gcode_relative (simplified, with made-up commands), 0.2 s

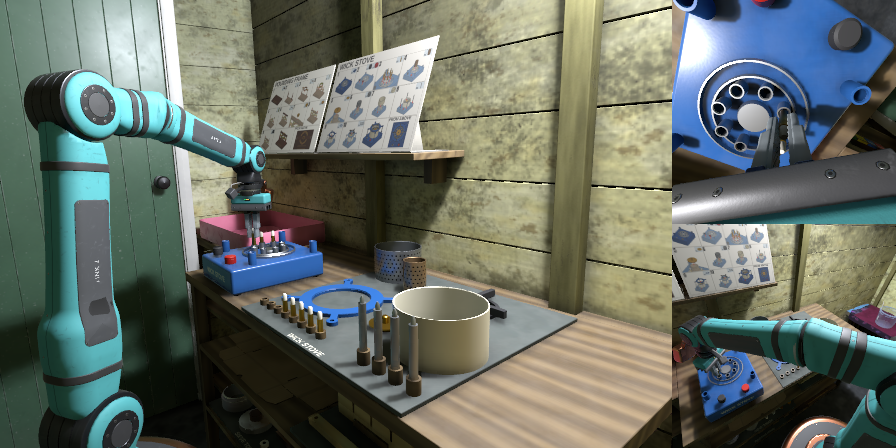R 559 322 131, 0 0 -100, -64 77 0, 11. Camera 25 -885 391, 56 81 -18, 82 -58 -4

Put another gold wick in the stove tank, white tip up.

G91 G1 X0.0 Y-0.2 Z-11.6 A0.0 B0.0 C0.0 S7.7
